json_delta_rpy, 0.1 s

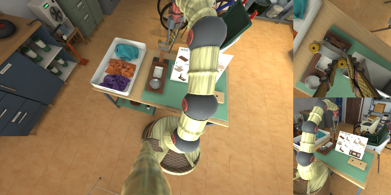R 758 78 1096, 0 0 -100, 43 -90 0, 26. Base. Camera 35 198 1672, 36 3 -93, 9 -100 0

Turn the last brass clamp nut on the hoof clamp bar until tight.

{"arm": {"position": {"x": 0.6, "y": 0.0, "z": 0.0}, "rotation": {"roll": 0.0, "pitch": -0.1, "yaw": 10.8}, "grip": 0.29}}
